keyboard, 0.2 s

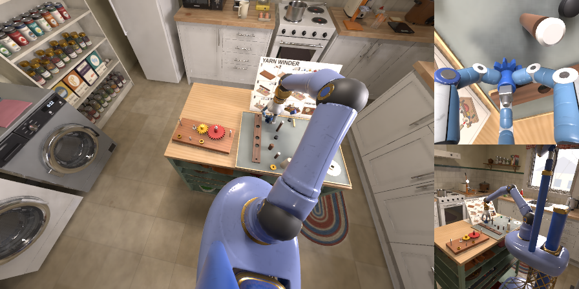R 308 666 551, 0 100 0, -89 0 -46, 16, tips 0 -16 131, 14 8 131, -14 7 132. Base. Camera 712, 0 87 50, 100 0 0

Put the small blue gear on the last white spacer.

> a34 r23 s5 e7 x14
